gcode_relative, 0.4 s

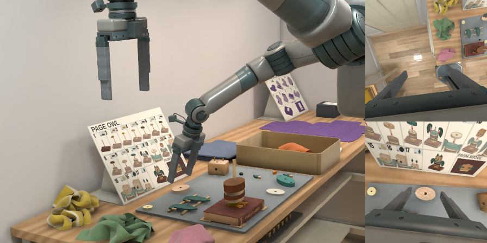R 790 -177 69, 32 -2 -95, -6 -100 0, 96. L 519 430 483, 0 0 -100, 0 -100 0, 128. Base. Camera -331 1461 680, 55 -81 -20, -83 -55 -3

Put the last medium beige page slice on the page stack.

T1 G91 G1 X0.4 Y0.1 Z-8.9
